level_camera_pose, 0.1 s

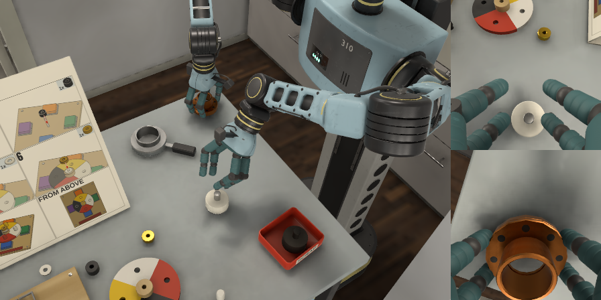R -43 919 939, 0 100 0, -52 0 -86, 59, tips 19 -37 131, 19 38 131, -19 39 131, -19 -37 131. L -6 816 600, -47 78 -42, -67 0 74, 31, tips 19 23 131, 19 -24 131, -19 -23 131, -19 23 131. Camera 945, 1 77 64, 100 -2 0
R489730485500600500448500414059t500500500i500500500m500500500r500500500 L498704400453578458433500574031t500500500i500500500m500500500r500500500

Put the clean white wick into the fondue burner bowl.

R489730485500600500448500414044t500529494i501454482m501453482r500545482 L497707401450577459436500577031
